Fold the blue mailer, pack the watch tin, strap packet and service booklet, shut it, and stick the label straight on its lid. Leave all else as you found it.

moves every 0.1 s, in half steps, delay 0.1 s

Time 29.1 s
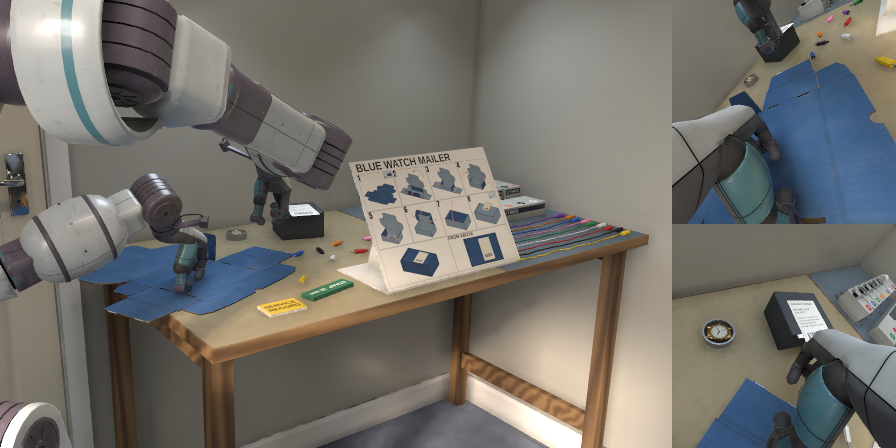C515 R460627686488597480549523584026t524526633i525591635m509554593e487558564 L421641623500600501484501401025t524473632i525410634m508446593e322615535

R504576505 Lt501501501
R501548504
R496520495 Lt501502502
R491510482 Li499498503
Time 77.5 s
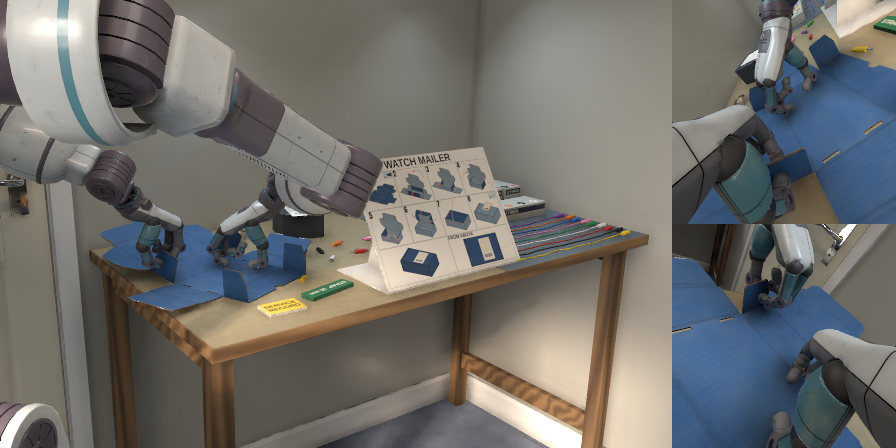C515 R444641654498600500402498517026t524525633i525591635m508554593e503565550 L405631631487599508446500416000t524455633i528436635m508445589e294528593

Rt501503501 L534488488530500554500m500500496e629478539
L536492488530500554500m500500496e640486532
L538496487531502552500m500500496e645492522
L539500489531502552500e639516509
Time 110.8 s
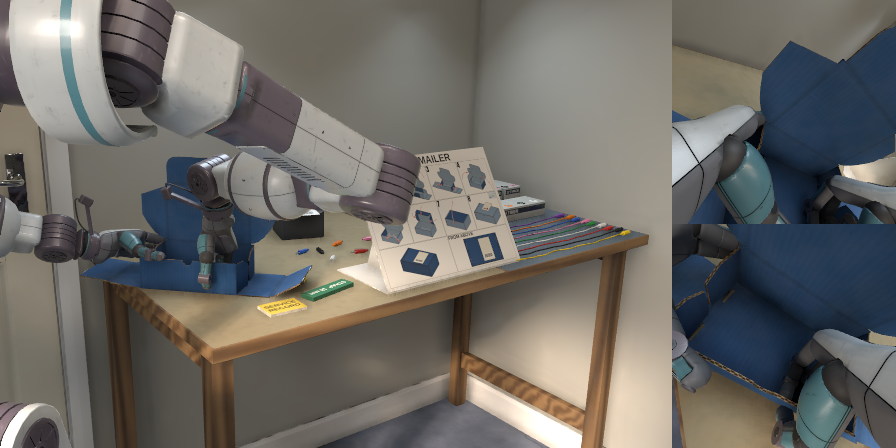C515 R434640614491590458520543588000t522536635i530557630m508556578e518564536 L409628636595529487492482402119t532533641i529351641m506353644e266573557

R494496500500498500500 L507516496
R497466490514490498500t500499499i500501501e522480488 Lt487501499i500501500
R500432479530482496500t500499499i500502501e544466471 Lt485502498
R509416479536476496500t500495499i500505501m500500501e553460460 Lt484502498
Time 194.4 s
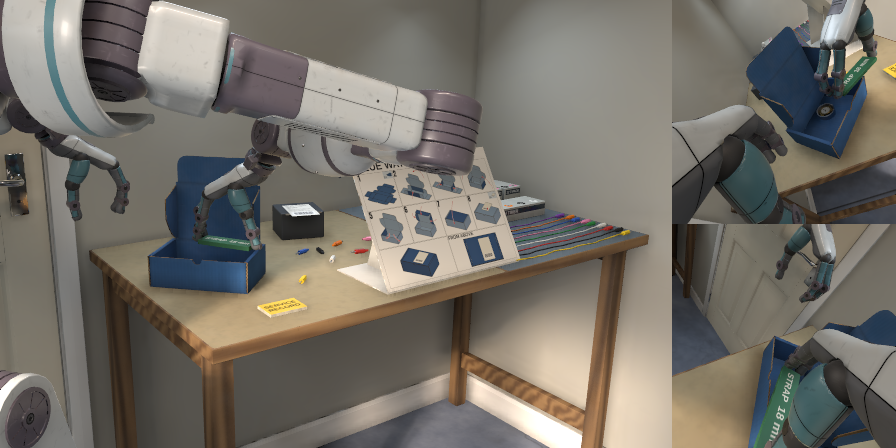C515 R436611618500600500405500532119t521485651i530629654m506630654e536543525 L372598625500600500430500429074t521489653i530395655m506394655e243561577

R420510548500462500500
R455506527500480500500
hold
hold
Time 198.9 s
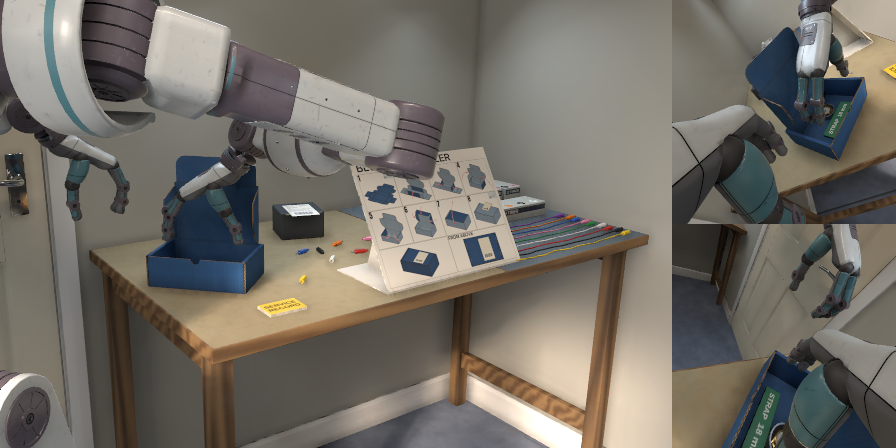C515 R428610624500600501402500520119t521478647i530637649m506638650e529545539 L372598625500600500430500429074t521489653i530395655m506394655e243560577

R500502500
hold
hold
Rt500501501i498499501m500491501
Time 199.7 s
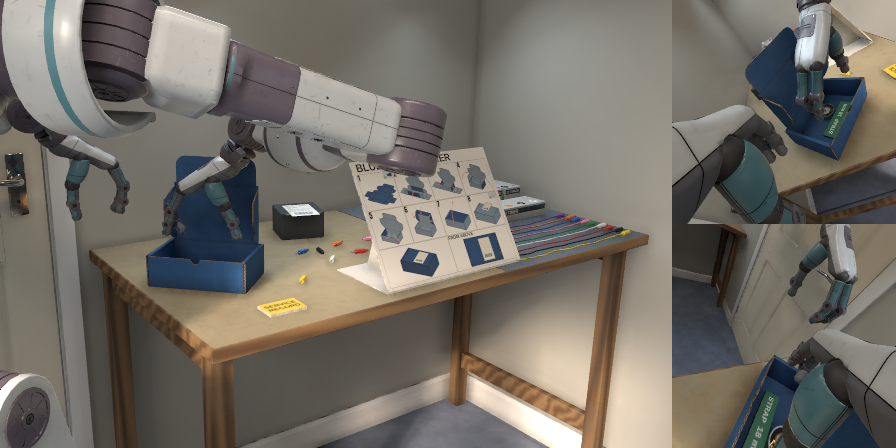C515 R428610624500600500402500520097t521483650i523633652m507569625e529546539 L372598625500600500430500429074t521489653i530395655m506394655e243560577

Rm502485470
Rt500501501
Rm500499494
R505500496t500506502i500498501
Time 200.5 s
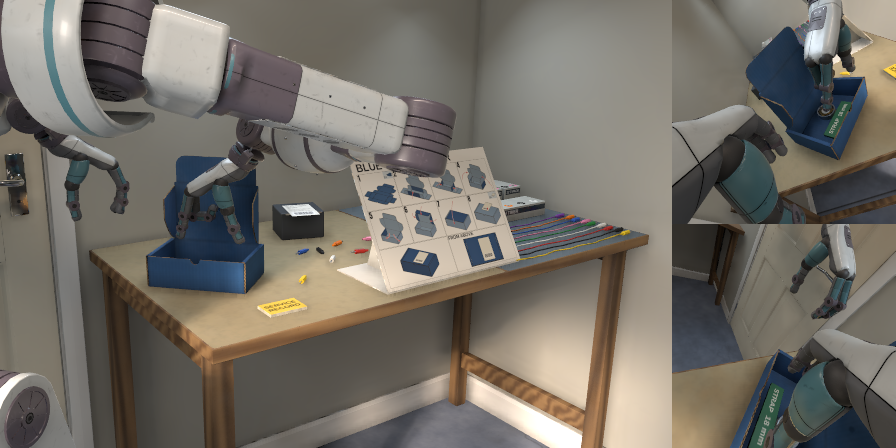C515 R440610617500600500404500527069t521498655i521621655m508555593e536543526 L372598625500600500430500429074t521489653i530395655m506394655e243560577

R567504457500526500500i500490500
R556502464500532500500t500501498i500491500
R552504463498536501500t500503499i500495500
R556502462500536500500t500505500i500496500
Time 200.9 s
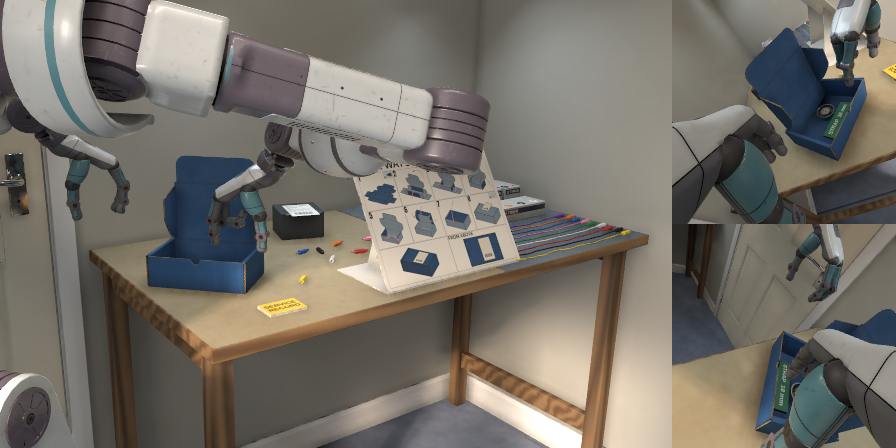C515 R452611609500600500411500545059t521503653i522610655m508555593e543538508 L372598625500600500430500429074t521489653i530395655m506394655e243560577

R557500459500536500500t500505500i500497500
R557502459500536500500
R553504461500534500500t500507500i500493500m500500497
R548506463500534500500t500501500i499500500m500499500
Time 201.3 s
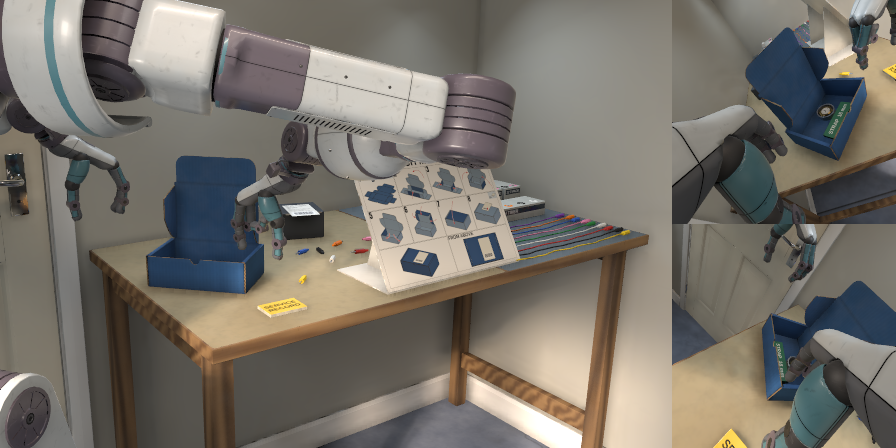C515 R466611599500600500428500569050t521509653i522605655m508555592e547532491 L372598625500600500430500429074t521489653i530395655m506394655e243560577

R545512468500532500500t500501500i500501500m500500501
R541526472500528500500t500499500
R528556480500518500500
R516580487e498512501
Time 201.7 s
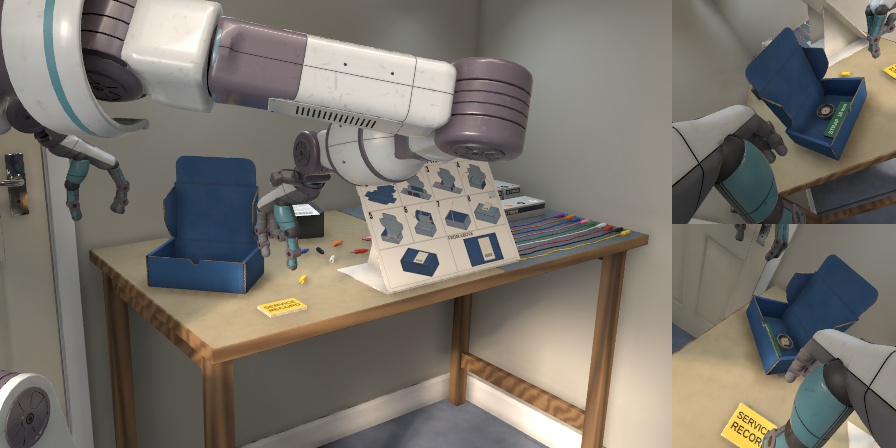C515 R474615594500600500443500582049t522510653i521606655m508555593e548529481 L372598625500600500430500429074t521489653i530395655m506394655e243560577

R507560495e497512510
hold
R500500500
hold
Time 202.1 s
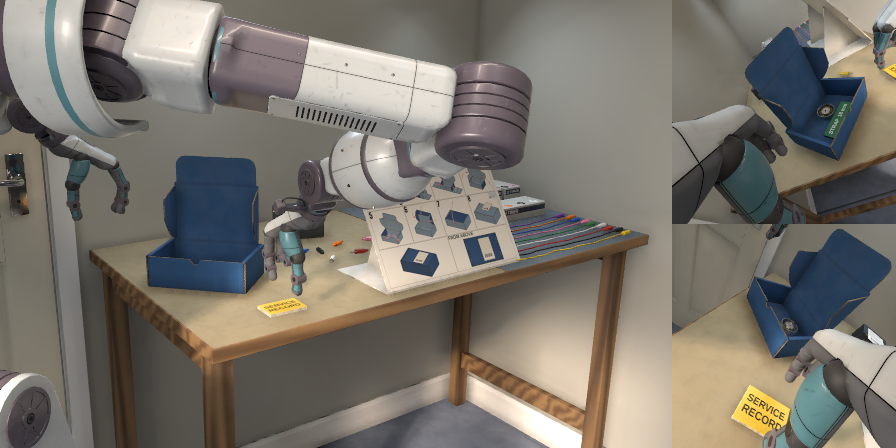C515 R475625593500600500444500583050t522510653i522606655m508555593e548530482 L372598626500600500430500429074t521489653i530395655m506394655e243560577

hold
hold
hold
R502498499
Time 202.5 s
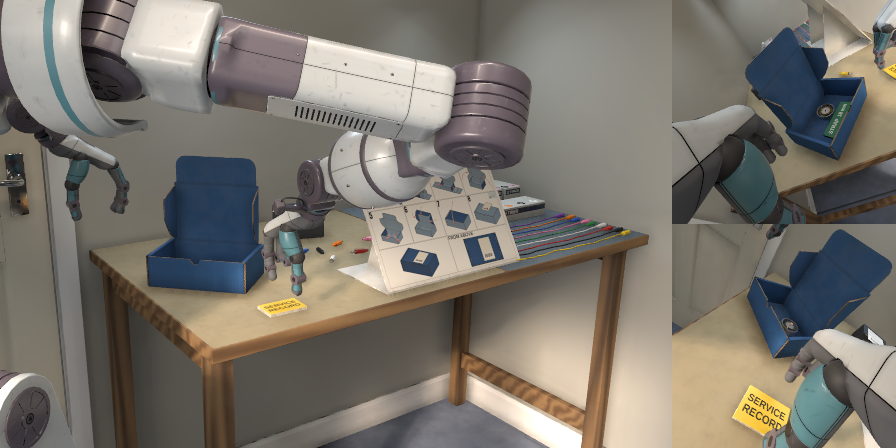C515 R475625593500600500444500583050t522510653i522606655m508555593e548530482 L372598625500600500430500429074t521489653i530395655m506394655e243560577

hold
hold
hold
hold
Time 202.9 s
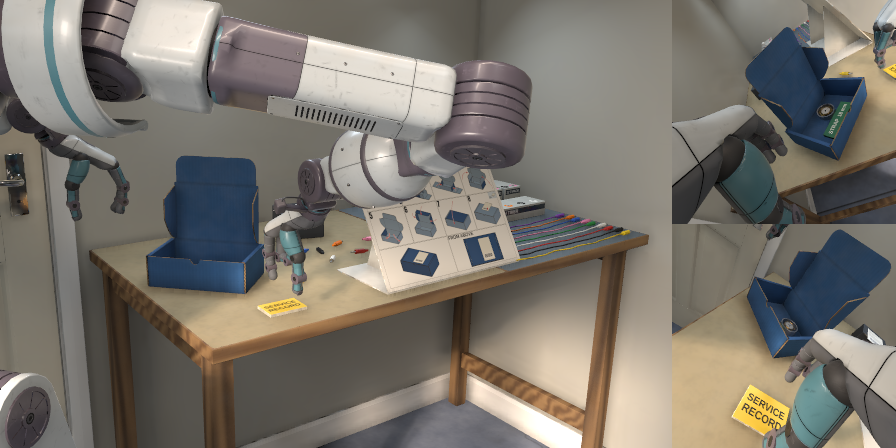C515 R475625592500600500444500583050t522510653i522606655m508555593e548530482 L372598625500600500430500429074t521489653i530395655m506394655e243560577

R496540500
R493576499499500498500
R495574498
R500542500
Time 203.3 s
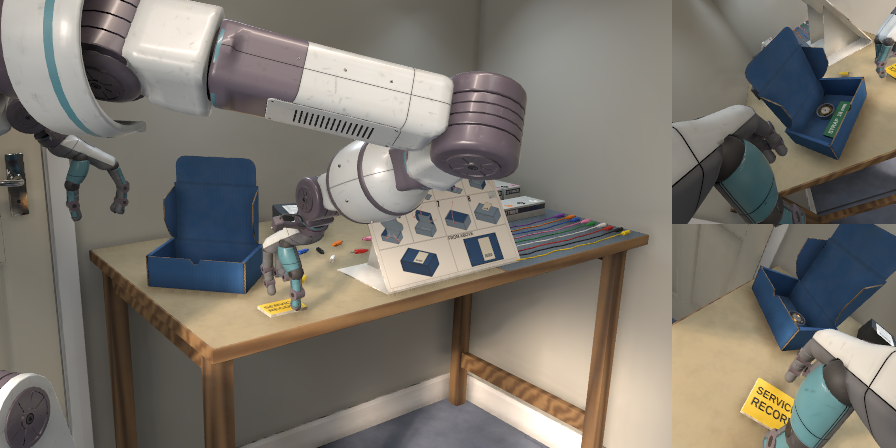C515 R474636592500600500443500582049t521510653i522605655m508555593e546535485 L372598625500600500430500429074t521489653i530395655m506394655e243560577

R501522497
Ri499502500
Rt500499500i499502500
R504520498i500503500
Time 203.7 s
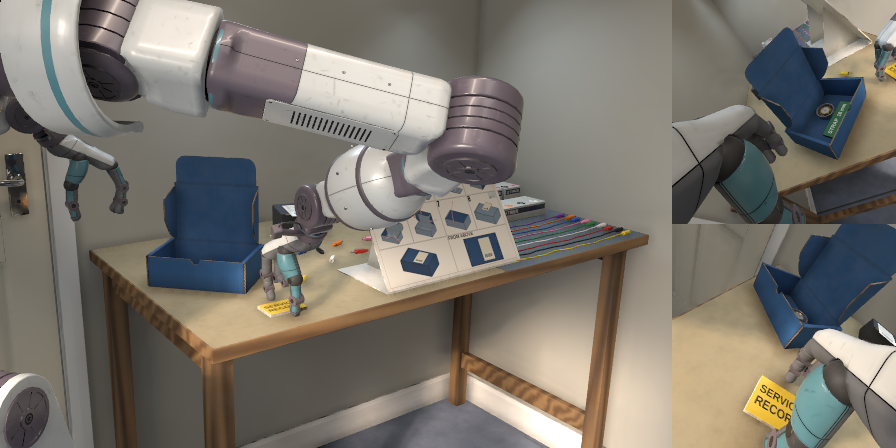C515 R474636592500600501443499582049t520511653i521605654m508555593e546535485 L372598625500600500430500429074t521489653i530395655m506394655e243560577

Rt501501499i500498497
R504524498t502505494i501495491
R504528498t503510487i502490487
R502528499t503514482i503489484
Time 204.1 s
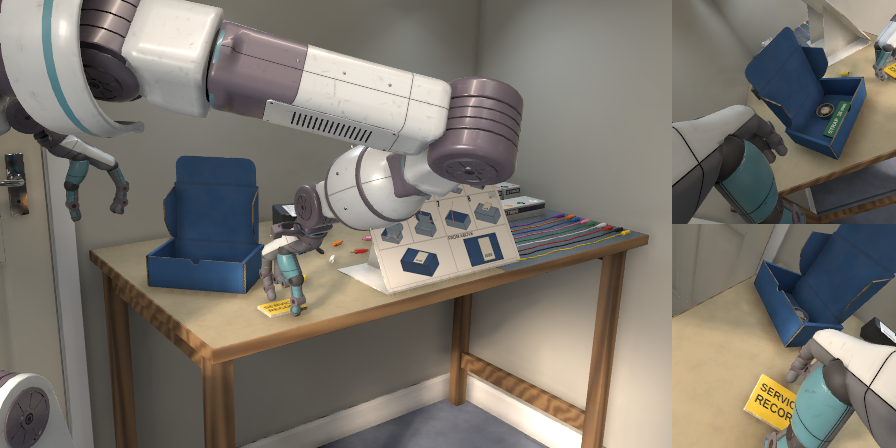C515 R475638592501600498443502582042t521514647i522598646m508555593e546536486 L372598625500600500430500429074t521489653i530395655m506394655e243560577

R499524503t502509488i502491490
R501514502t501506493i502491495
R500508500t501507497i500500502m500500499
R501512497t500509497i500499502m500500497
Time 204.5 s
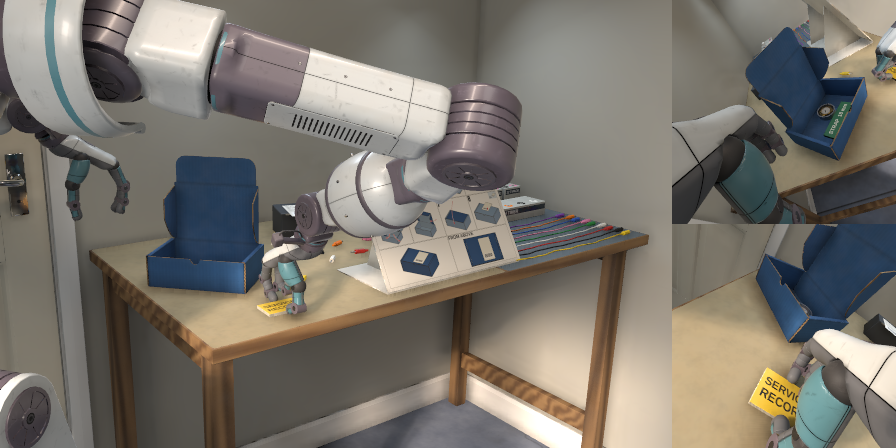C515 R474641592500600500444500583030t524523635i524592636m508555593e546537486 L372597625500600500430500429074t521489653i530395655m506394655e243560577

R501516497m500499496
R500520500t500507498m500500496
R500522500m500500496
hold
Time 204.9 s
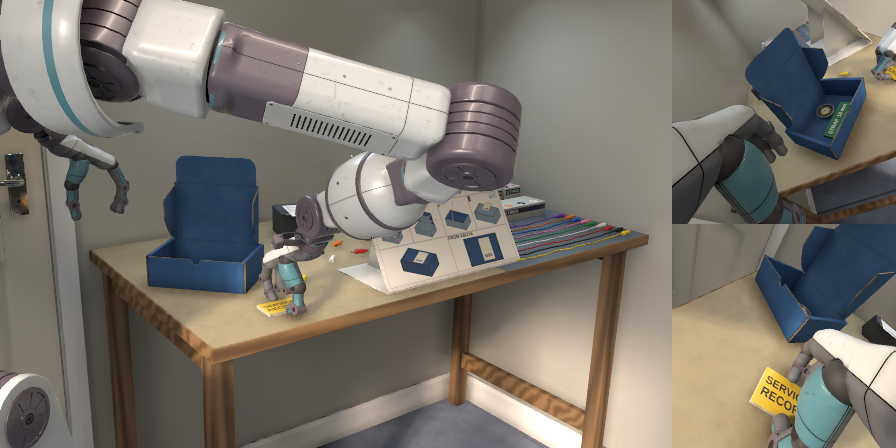C515 R474641592500600501444499583030t524524634i524593636m508555587e546537486 L372598625500600500430500429074t521489653i530395655m506394655e243560577

hold
R500514500
R500506500
R500500500
R500496500
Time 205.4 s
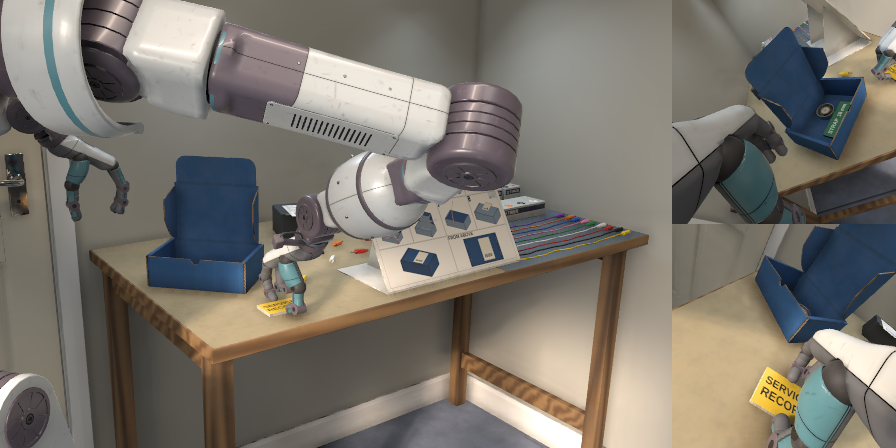C515 R474640592500600500444500583029t524524634i524594637m508555587e546537485 L372598625500600500430500429074t521489653i530395655m506394655e243561577

R500494500
R500492500i500495500m500500499
R500490500t501507498m500500498
R500492500i501494499m500500498
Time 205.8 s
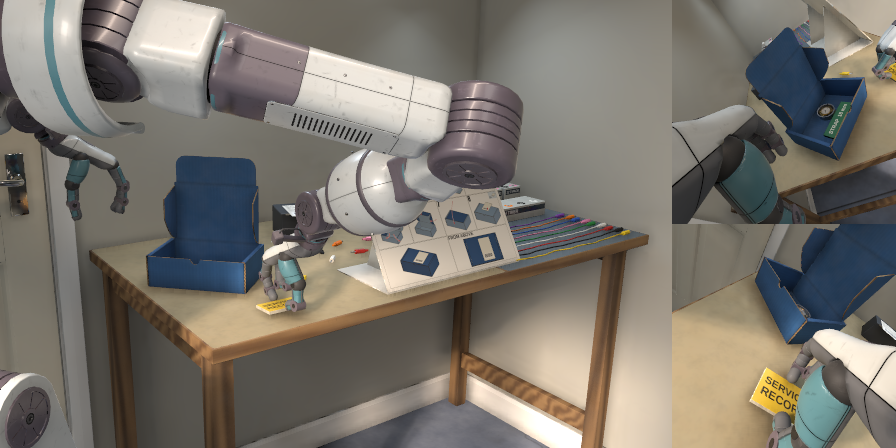C515 R475639592500600500444500583028t524526634i524594639m508555586e546536485 L372597625500600500430500429074t521489653i530395655m506394655e243560577

R498490501i501493498m500500498
R498486501
R500478500t500507499i501491498m500500498
R500466500i501491497m500501497
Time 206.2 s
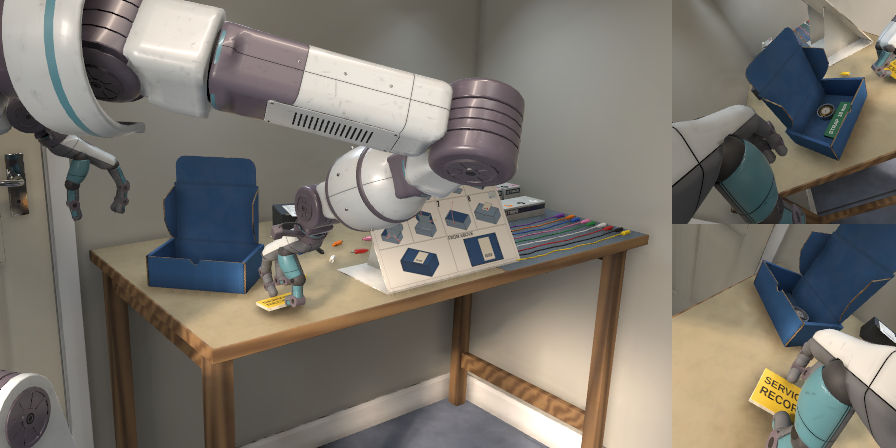C515 R474635592501600500444500583028t525526634i524594639m508555584e547535484 L372598625500600500430500429074t521489653i530395655m506394655e243560577

R500438500t500508498i501490497
R496416502
R479414513500494500500t500510498i502490497m500500498
R459428528502488499500e501492530
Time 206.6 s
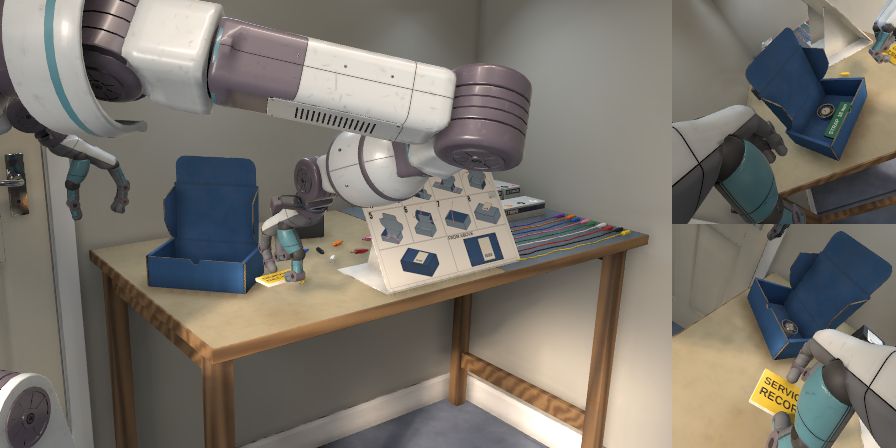C515 R473620593501600500442500582028t524526634i524594639m509556581e548530482 L372597625500600500430500429074t521489653i530395655m506394655e243560577

R440452544504482498500e496512558
R428474556504476498500e490528580
R420488559504474498500
R420490559506474500500
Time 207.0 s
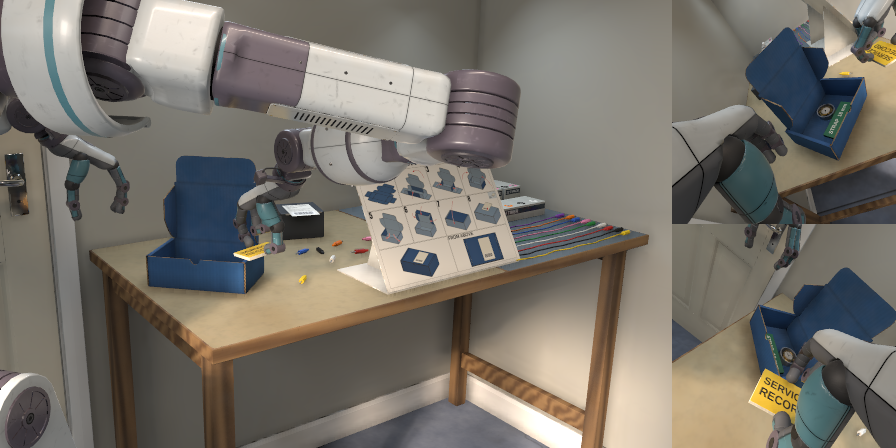C515 R458612604502600504430499571028t524526634i524594639m509555580e546535498 L372598625500600500430500429074t521489653i530395655m506394655e243560577

R423492560506474500500
R424494564506476498500
R430498572504484498500
R437504578502490499500e461524594
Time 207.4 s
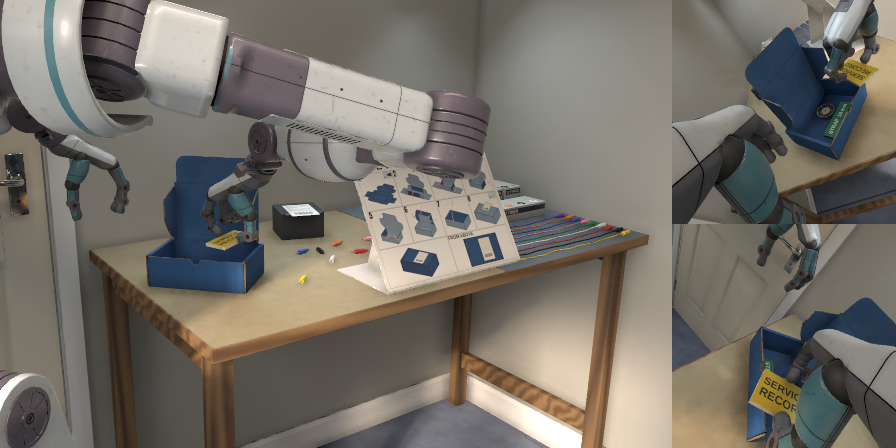C515 R440611621502600507418497558028t524526634i524594639m509555580e539543518 L372598625500600500430500429074t521489653i530395655m506394655e243560577

R445506583502494499500
R452506578503496501500
R470504547503498501500
R489500515
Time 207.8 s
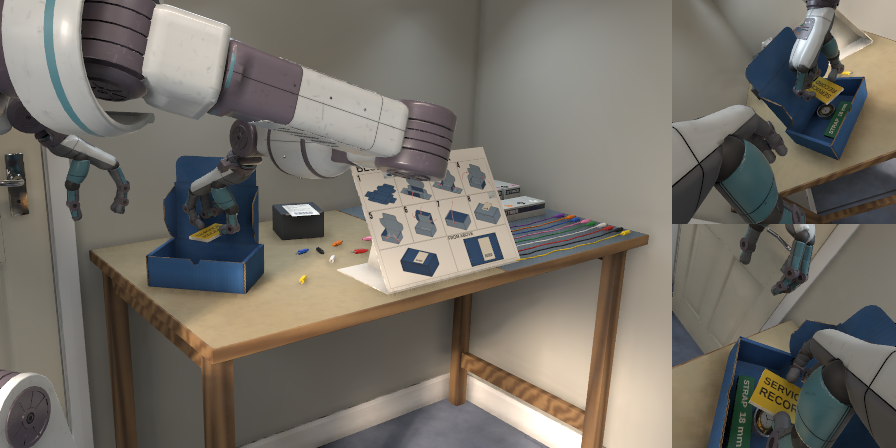C515 R432612634502600508417497555028t524526634i524594639m509555580e531547535 L372598626500600500430500429074t521489653i530395655m506394655e243560577

hold
hold
hold
hold
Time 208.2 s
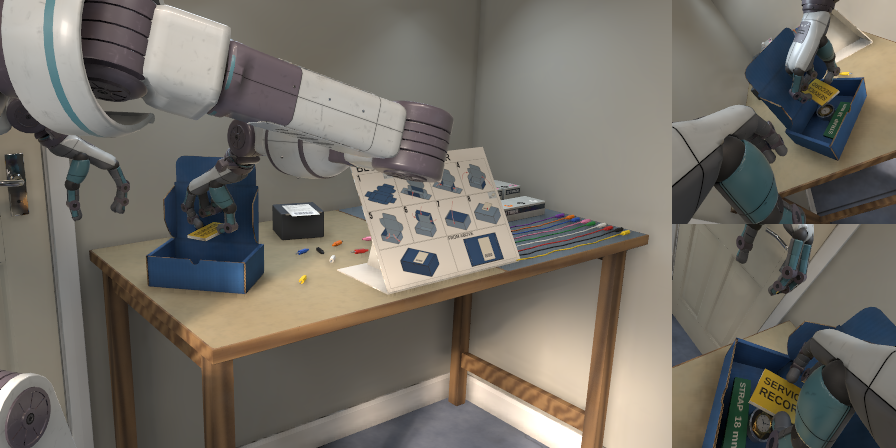C515 R432612634502600509417497555028t524526634i524594639m509555580e531547534 L372598625500600500430500429074t521489653i530395655m506394655e243560577

hold
R500502500
hold
hold
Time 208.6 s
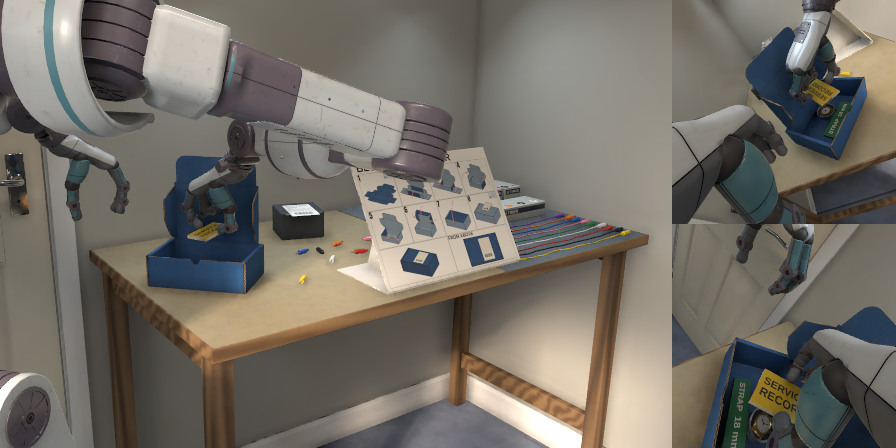C515 R432612634502600509417497555028t524526634i524594639m509555580e531547534 L372598625500600500430500429074t521489653i530395655m506394655e243560577

hold
hold
R502522504499512503500
R504546505499524503500
R506564504499524503500
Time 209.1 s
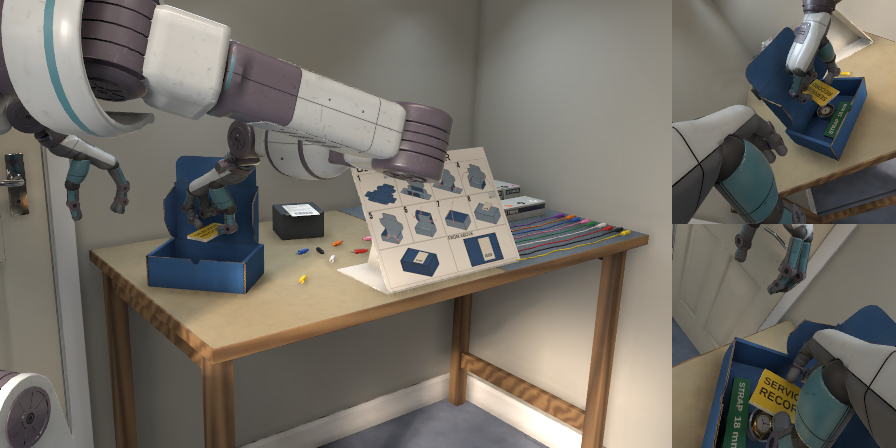C515 R432615634501600508420496560028t524526634i524594639m509555580e530550533 L372598625500600500430500429074t521489653i530395655m506394655e243560577

R505566507499518503500
R503566507499510503500e488528498
R500560506500504500500e490522502
R501546502e492516501
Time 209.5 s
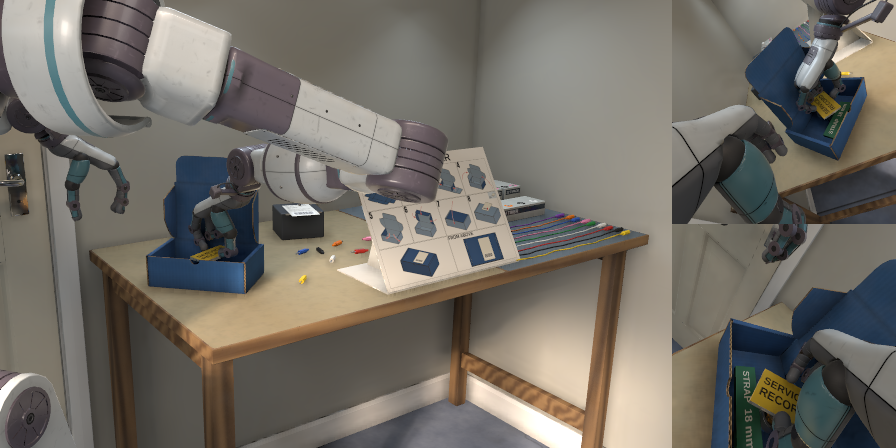C515 R433631636500600506428496569028t524526634i524594639m509555580e528556533 L372598625500600500430500429074t521489653i530395655m506394655e243560577

R500530500
R500512500
hold
hold
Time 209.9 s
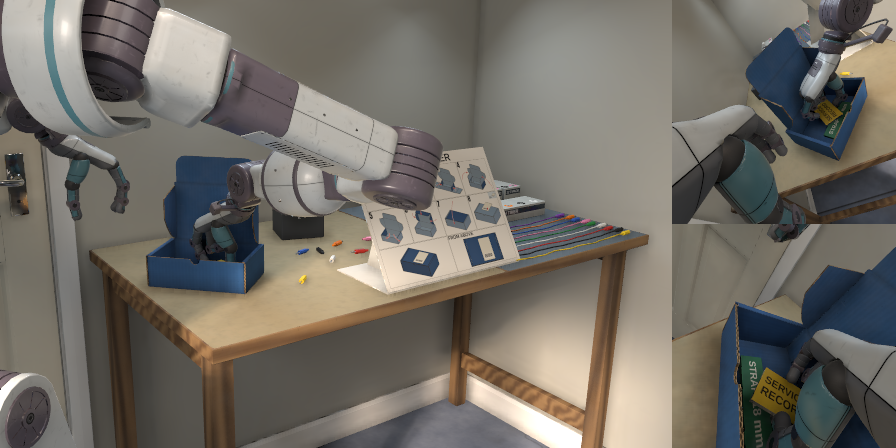C515 R433634636500600507428496569028t524526634i524594639m509555580e527557533 L372598625500600500430500429074t521489653i530395655m506394655e243560577

hold
Rt501506499i501492498m500500499
Rt500502499i500497499
Rt500500501i500500501m500500501
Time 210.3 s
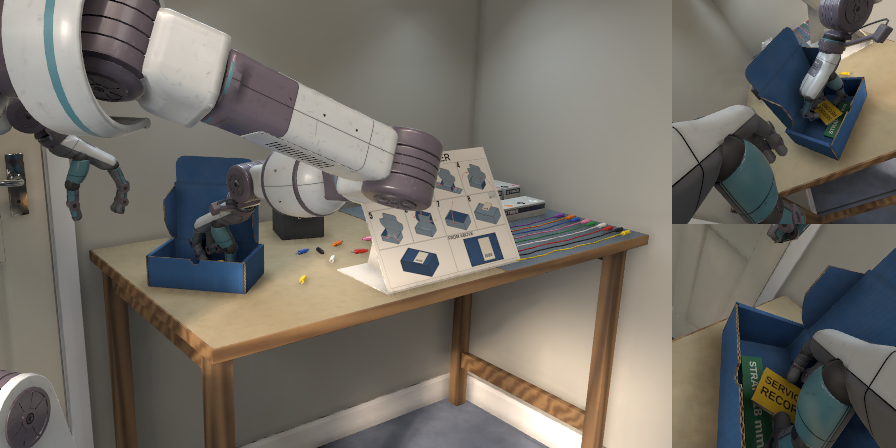C515 R433634636500600507428495569028t524526635i524594638m509555579e527557533 L372598625500600500430500429074t521489653i530395655m506394655e243560577

Rt499499502i500501502m500500501
Ri500502503
Rt499499502i500502503
Rt498497506i499501505
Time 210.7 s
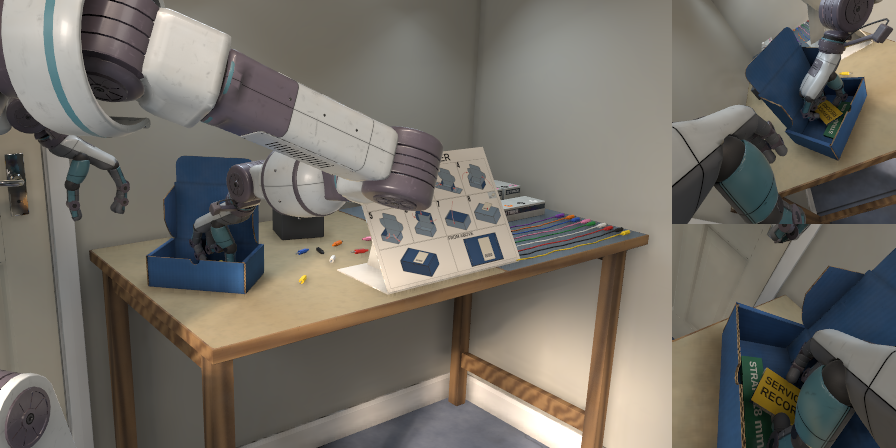C515 R433634636500600507428496569030t523525636i524596641m509555580e527557533 L372598625500600500430500429074t521489653i530395655m506394655e243560577

Rt499492513i497507512m500499504
Rt499490512i498503511m500500507
Rt497493507i498504506m500499509
Rt502492502i500500499m500500507
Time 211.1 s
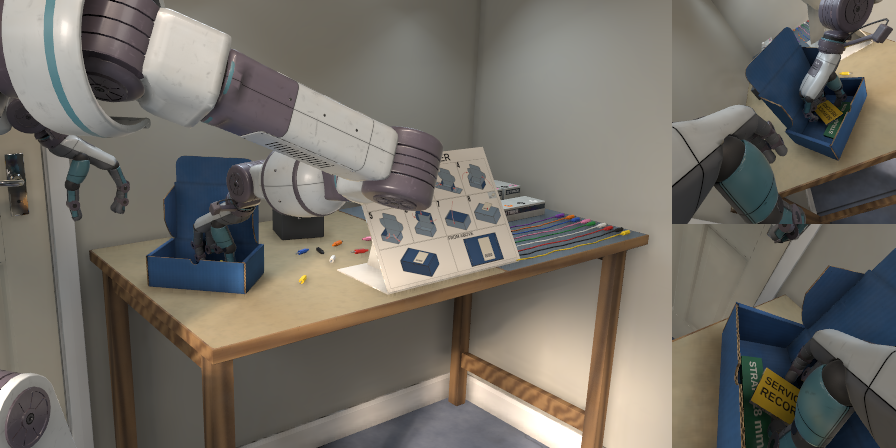C515 R433633636501600507428496569039t522519649i522602653m509555585e527557533 L372597625500600500430500429074t521489653i530395655m506394655e243560577

Rt498490500i500500498m500500505
Rt496492499m500500503
Rt498496498m500500502
Rt498498498
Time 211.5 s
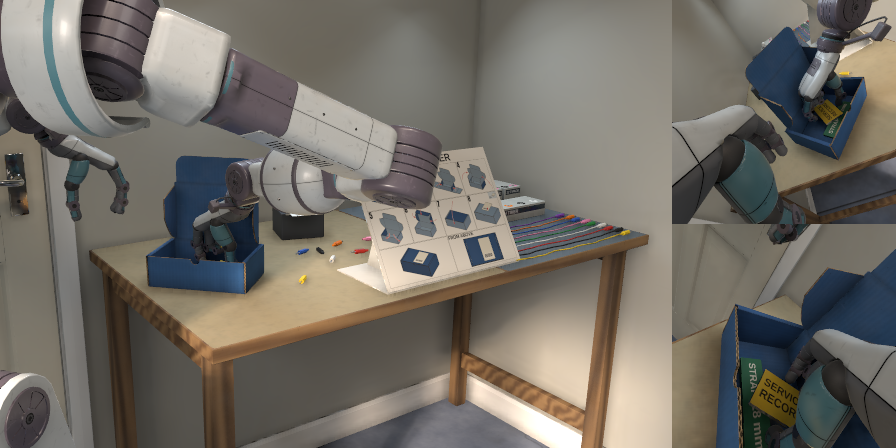C515 R433634636501600506428497569044t520514648i522602651m509554592e527557533 L372598625500600500430500429074t521489653i530395655m506394655e243560577

R503504501t498498499m500500501
R502492499t498499499
R501458497t497498500
R500422494t501502501
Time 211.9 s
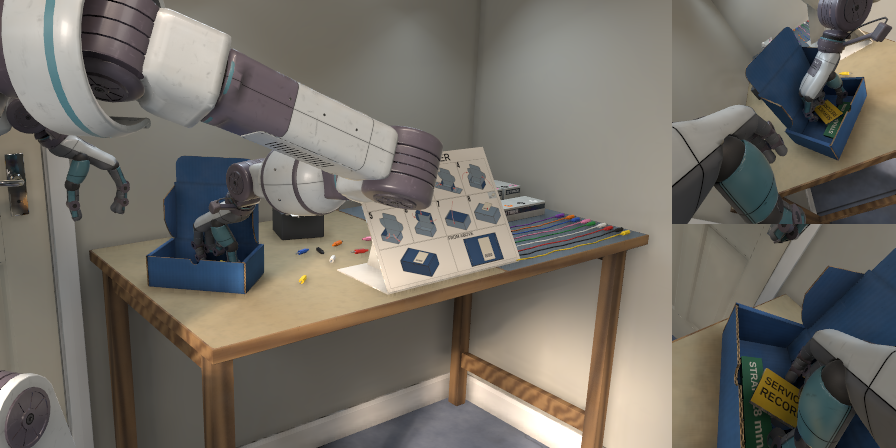C515 R433631635501600506428496569045t518512646i522602651m508554593e528556533 L372598625500600500430500429074t521489653i530395655m506394655e243561577

R501406482t504503503
R503412464
R507424448t501501502e532460467
R508436440e532462461
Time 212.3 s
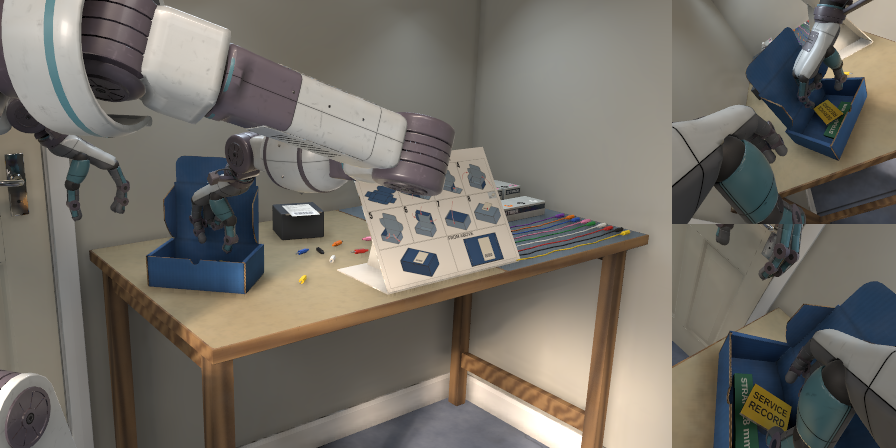C515 R433614630501600507428495569043t521515649i522602651m508554593e533548528 L372598625500600500430500429074t521489653i530395655m506394655e243560577

R505466459e519478473
R503488486t501499500
Rt501499500
hold
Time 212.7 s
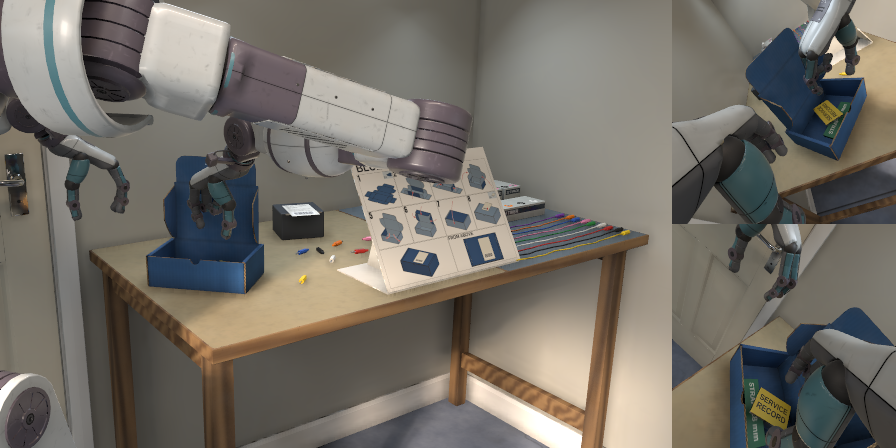C515 R435607623501600507428495569043t521514650i522602651m508554593e536545524 L372598625500600500430500429074t521489653i530395655m506394655e243560577

hold
R499500498
Rt503503501i500505500m500500501
Rt535520500i502520499m499499518
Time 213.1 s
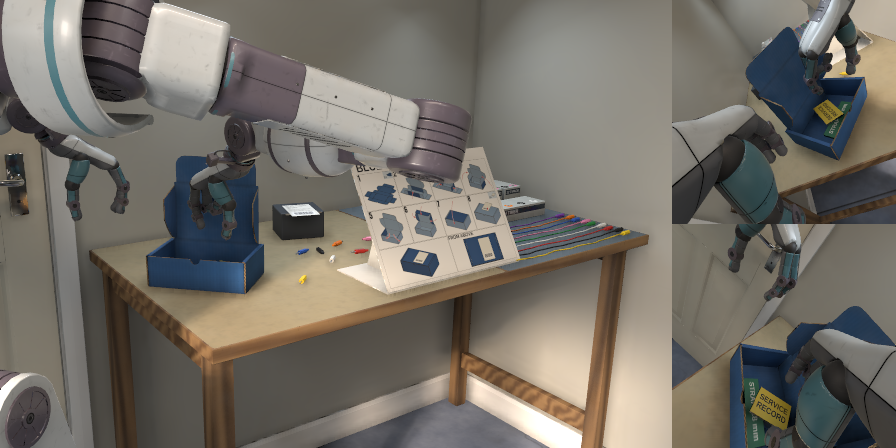C515 R434607623501600507428496569044t522514650i522603651m508554593e536545524 L372598625500600500430500429074t521489653i530395655m506394655e243560577

Rt562544488i505543492m497536555
Rt565567468i508558478m497601553
Rt534579451i513552470m499625515
Rt488575452i511531477m501592481
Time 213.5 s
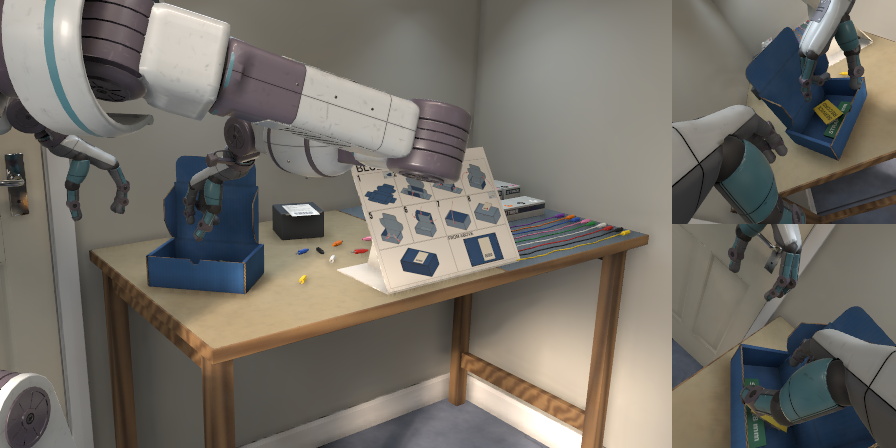C515 R434607623501600507428496569051t592567631i528656638m505620657e536545524 L372598625500600500430500429074t521489653i530395655m506394655e243560577

Rt481546467i507513488
Rt486518488i503501498m500507494
Rt496496507i502490510m500469518
Rt491485519i503476520m500403516
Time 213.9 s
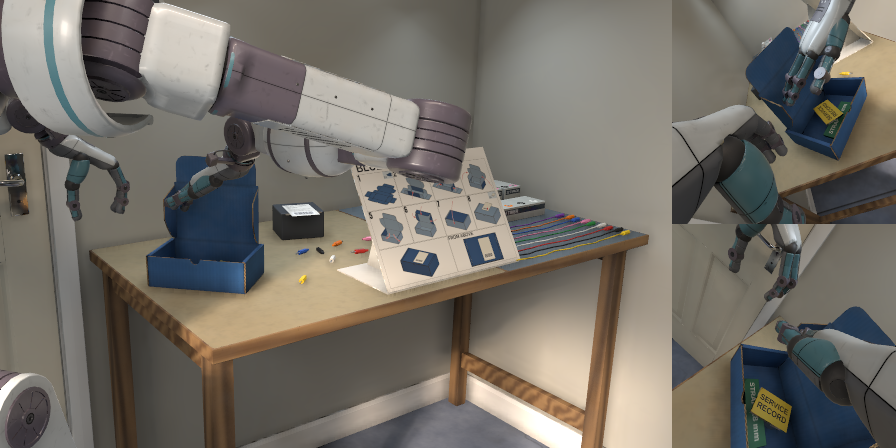C515 R434607623501600507428496569032t579625591i537675622m506681634e536545524 L372598625500600500430500429074t521489653i530395655m506394655e243560577

Rt479478523i503470523m501375467
Rt469478518i502477515m501408433
Rt475488507i501488507m501465440
Rt487493501i500490505
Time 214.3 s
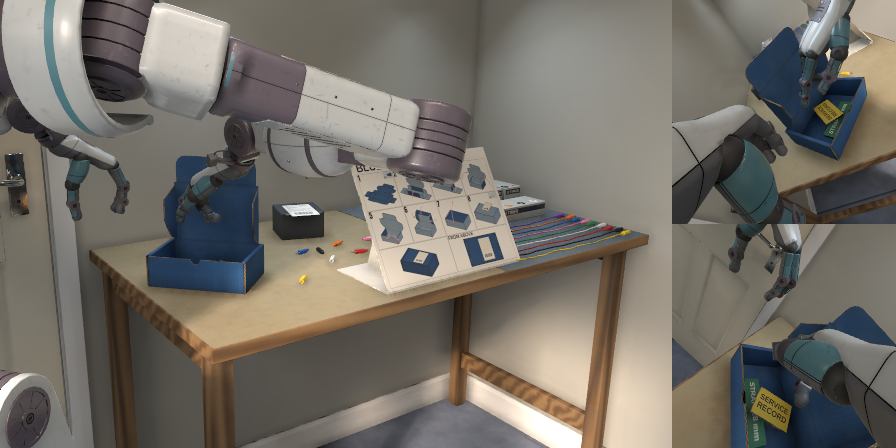C515 R434607623501600507428496569000t552602617i541644646m507550599e536545524 L372598625500600500430500429074t521489653i530395655m506394655e243560577

Rm500499492
Rt500496502m500501493
R510504487504496498500t500497501 L513498521493494505500t500504500i500496500m500496500
R526510463511486495500 L535496555479484513500t500507500i500493500m500493500
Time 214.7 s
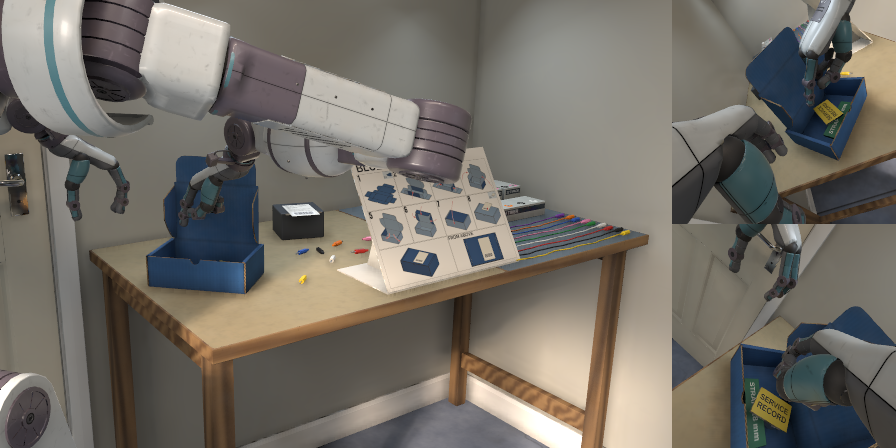C515 R434607623501600507427495569000t545597617i540637650m507550582e536545523 L372598626500600500430499429075t521489653i530395655m506394655e245561579

R541516447517478493500 L555492581470476521500t500510500i500490500m500490500
R545516442517476495500 L562490587467474524500t500511500i500489500m500489500
R543516441517476495500 L558490584467474524500t500511500i500490500m500489500
R538514441517476493500 L553492582469474524500t500510500i500493501m500489500
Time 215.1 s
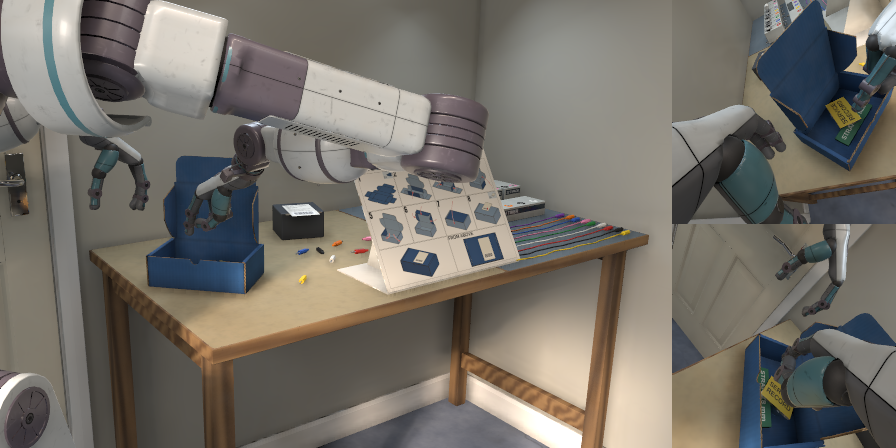C515 R443610612503598520418492556000t545596617i540636650m507550580e543540507 L382596641488596476445474421099t521502653i530382655m505382655e272566599

R529520445517478493500 L549494582473478520500t500510499i500493500m500490500
R519530456516480496500 L550498585482486514500t500507498i500495499e603476557
R498544475515486500500 L550502590490490508500i500495499m500496500e591474549
R478558498512492504500 L549506592494492507500e588476540
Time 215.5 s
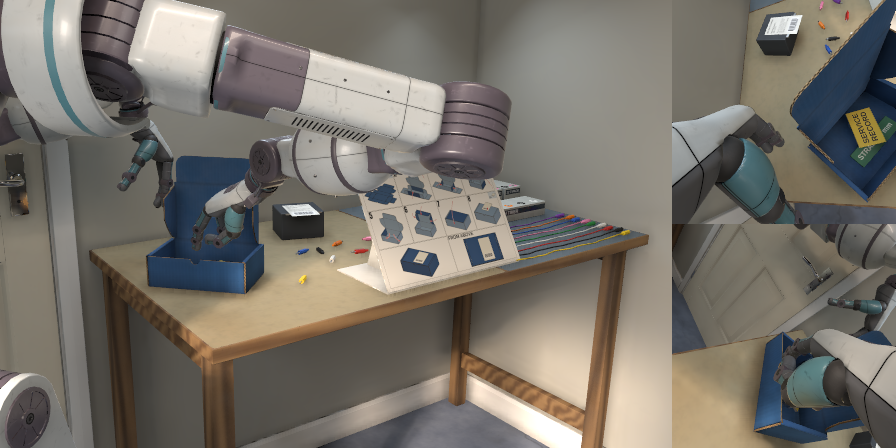C515 R448615602503594533409489541000t545596617i541636650m507550580e545538496 L393595658481588457460453421119t521513652i530375655m505371655e296561612

R467566516509496505500 L549512592494494507500e592476534
R468564526509498505500 L551510593496494506500e595468532
R479552528508498503500 L561512574497494503500
R493532525 L578514542499496503500
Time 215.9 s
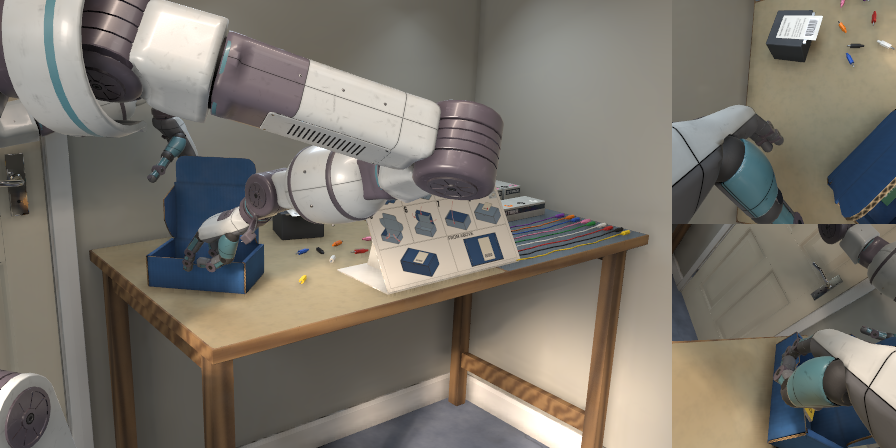C515 R442629606499592539409483537000t545596617i541636650m507550580e542547501 L403597677480584450467446422119t521514651i530371654m505370655e317555619

R502510521 L592512508501498502500
R504504516 L598512481
R501500513 L598516466
R501500513 L597514462
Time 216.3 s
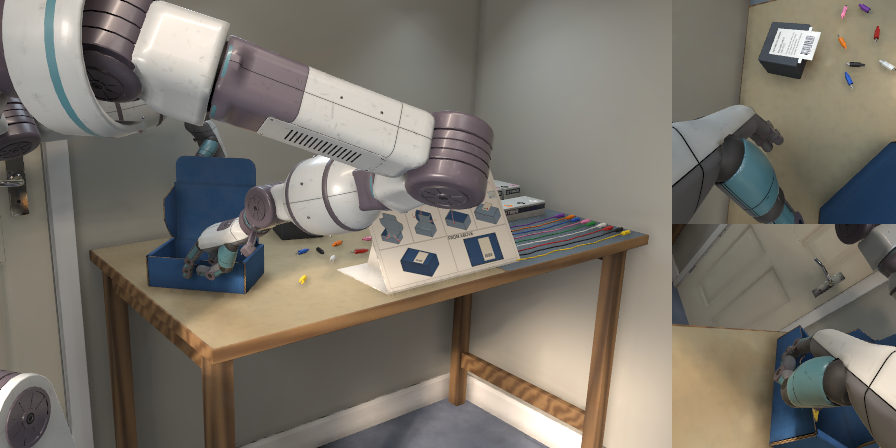C515 R442632610499591541409483537000t545596617i541636650m507550580e541548504 L423599678480583449469445423119t521514651i530371653m505370655e335555619

R503500512 L575510471
L538506487e523496499
hold
hold
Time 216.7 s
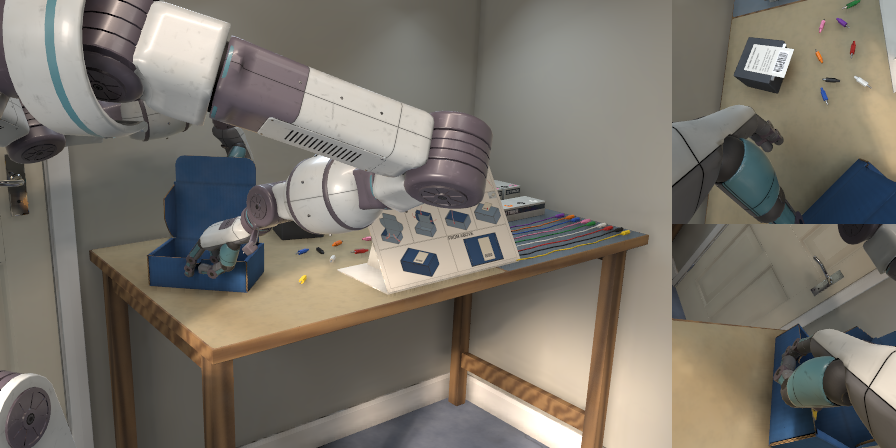C515 R442631612499591541409482537000t545596617i541636650m507550580e541548505 L436601673479584449469445422119t521514651i530371653m505370655e343554618

hold
hold
hold
L503500501
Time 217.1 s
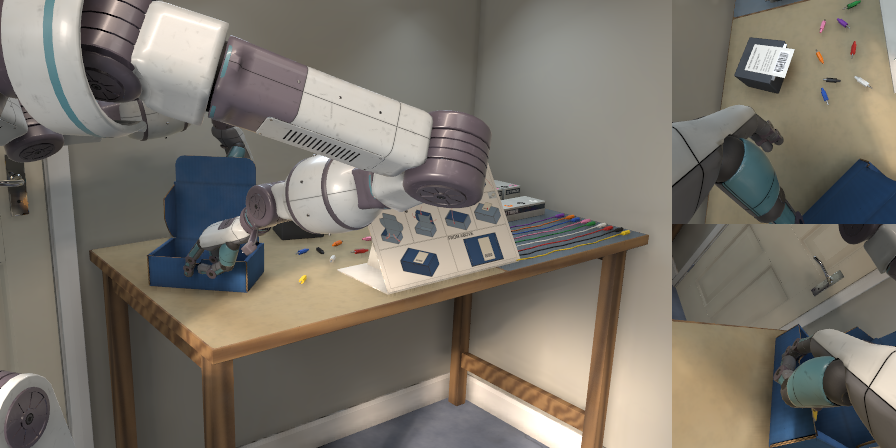C515 R442631612499591541409482537000t545596617i541636650m507550580e541548505 L435601673480584449469446422119t521514651i530371653m505370655e342555618

hold
hold
hold
R502500499
hold
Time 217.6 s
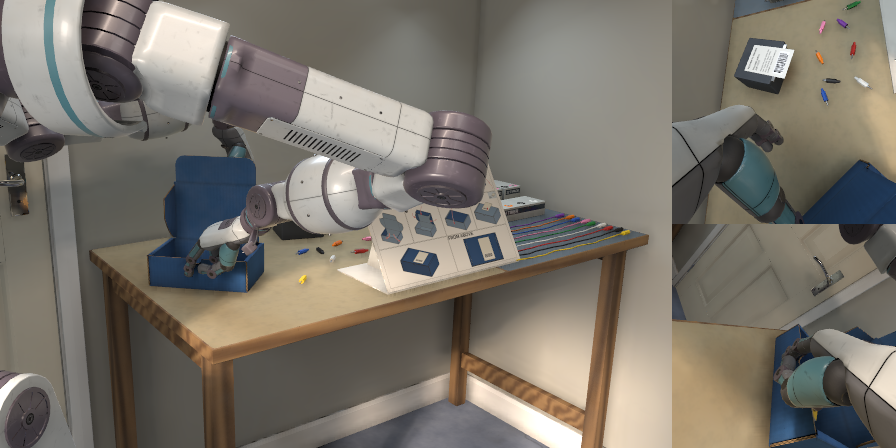C515 R442631612499591541409483537000t545596617i541636650m507550580e541548504 L436601673480584449469446422119t521514651i530371653m505370655e343554618

hold
hold
hold
hold
Rm501499499
hold
hold
hold
Rm499500500
hold
Rm499501501
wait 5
Rm501500500
hold
hold
hold
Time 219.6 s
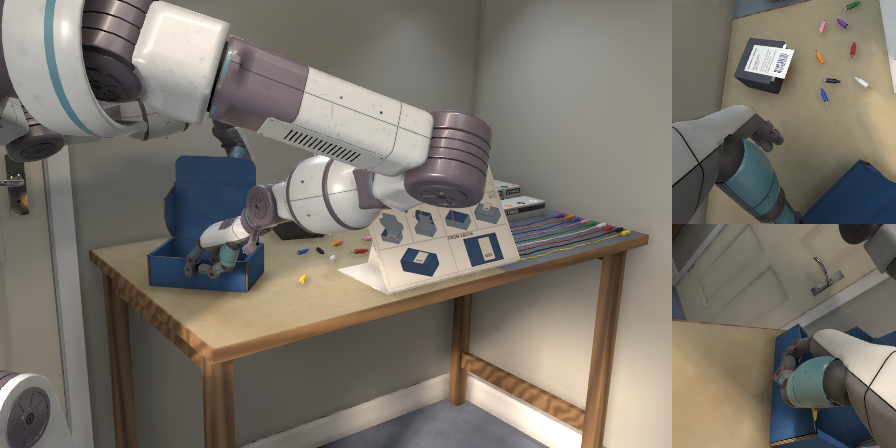C515 R442631612499591541409483537000t545596617i541636650m508550580e541548504 L436601673480584449469446422119t521514651i530371653m505370655e343554618

hold
hold
Rm499500500
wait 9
Rm501500500
hold
hold
hold
hold
L494502490
Rm499500499 L486504476500498500500
L484508461
L487510451
